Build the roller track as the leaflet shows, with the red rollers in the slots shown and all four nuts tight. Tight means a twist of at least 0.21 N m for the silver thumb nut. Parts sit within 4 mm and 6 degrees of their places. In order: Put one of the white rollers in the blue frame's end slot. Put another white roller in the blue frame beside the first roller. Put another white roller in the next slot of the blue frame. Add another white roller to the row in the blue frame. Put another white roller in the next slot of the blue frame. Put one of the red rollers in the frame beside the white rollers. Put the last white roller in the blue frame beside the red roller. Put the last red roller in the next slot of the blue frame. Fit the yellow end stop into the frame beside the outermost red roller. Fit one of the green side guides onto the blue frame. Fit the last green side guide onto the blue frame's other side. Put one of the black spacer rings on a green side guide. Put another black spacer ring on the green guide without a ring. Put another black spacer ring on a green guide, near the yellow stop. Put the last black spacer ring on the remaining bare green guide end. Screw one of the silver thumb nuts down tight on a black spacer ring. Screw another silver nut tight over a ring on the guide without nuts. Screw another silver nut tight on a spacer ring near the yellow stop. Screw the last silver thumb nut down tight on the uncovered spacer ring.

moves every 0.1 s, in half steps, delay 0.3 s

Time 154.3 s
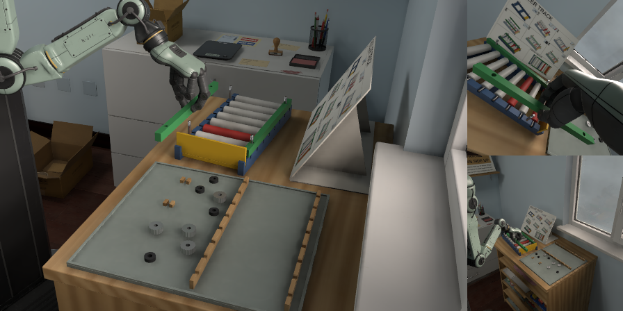C530 R477634556506600497593493464010t519542648i531571650m508571649r487552567e369614546

R533510584
R521522554503502499500
R510522525
R501510507
R500500500
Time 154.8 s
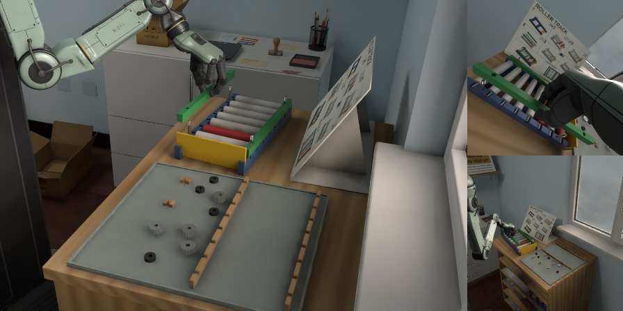C530 R487636581506600497592493462010t519542648i531571650m508571649r487552567e383612554

hold
R500500500
hold
R498504499
R499506497498502499500
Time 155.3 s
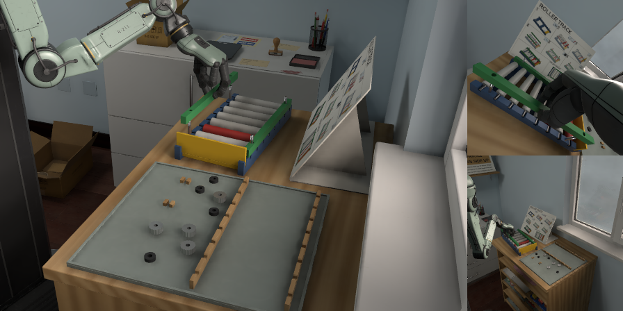C530 R488638583507600498592493461010t519542648i531571650m508571649r487552567e383612554

R499506497
R500504500498502499500
R500504500
R500504500
R498504499
